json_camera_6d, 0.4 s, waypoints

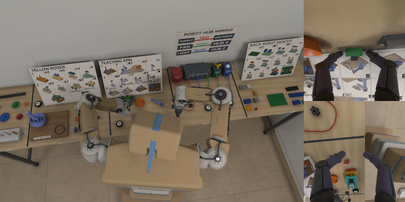R 163 85 1409, 1 43 90, 1 90 -43, 45, tips 0 -31 146, 0 31 146. L -182 -27 1577, -1 -38 92, -100 1 -1, 59, tips 0 38 146, 0 -38 147. Base. Camera 1437, 1 -42 -91
{"right": {"position": [0.163, 0.085, 1.409], "rotation": [1.000, -0.011, -0.001, 0.010, 0.904, -0.428], "gripper": 0.045, "thumb": [0.000, -0.031, 0.146], "index": [0.000, 0.031, 0.146]}, "left": {"position": [-0.182, -0.027, 1.577], "rotation": [0.002, 0.923, 0.385, -1.000, 0.006, -0.010], "gripper": 0.059, "thumb": [0.000, 0.038, 0.146], "index": [0.000, -0.038, 0.147]}, "base": [0.000, 0.000, 0.000]}

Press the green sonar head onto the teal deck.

{"right": {"position": [0.163, 0.085, 1.409], "rotation": [1.000, -0.010, 0.001, 0.010, 0.904, -0.428], "gripper": 0.045, "thumb": [0.000, -0.031, 0.146], "index": [0.000, 0.031, 0.147]}, "left": {"position": [-0.182, -0.026, 1.578], "rotation": [0.002, 0.923, 0.385, -1.000, 0.006, -0.009], "gripper": 0.049, "thumb": [0.000, 0.033, 0.146], "index": [0.000, -0.033, 0.147]}, "base": [0.000, 0.000, 0.000]}
